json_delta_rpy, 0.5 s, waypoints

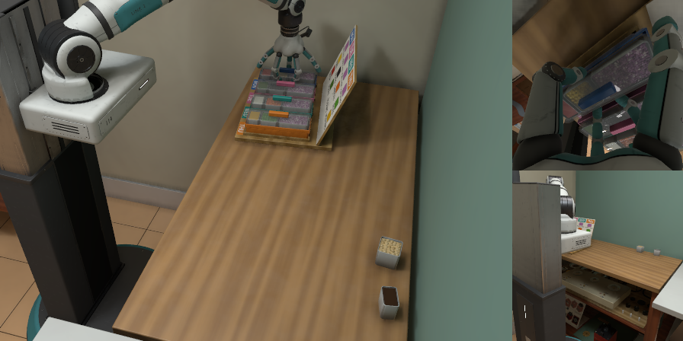R 451 595 73, 1 2 -100, 15 -99 -2, 62, tips 0 -40 147, 103 -33 137, 23 31 146, -23 31 146, -101 -32 138. Base. Camera 810 -951 954, -22 74 -64, 95 30 2

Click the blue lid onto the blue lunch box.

{"arm": {"position": {"x": -0.5, "y": -0.4, "z": -10.6}, "rotation": {"roll": -0.2, "pitch": 0.1, "yaw": 0.0}, "grip": 0.30, "thumb": {"thumb_x": 0.0, "thumb_y": 17.3, "thumb_z": -5.9}, "index": {"index_x": -6.4, "index_y": 1.8, "index_z": 4.0}, "middle": {"middle_x": -8.0, "middle_y": -11.0, "middle_z": -5.0}, "ring": {"ring_x": 8.0, "ring_y": -10.0, "ring_z": -4.0}, "little": {"little_x": 6.7, "little_y": 2.1, "little_z": 4.0}}, "base": {"forward": 0.0, "left": -0.7, "turn_left": 0.0}}
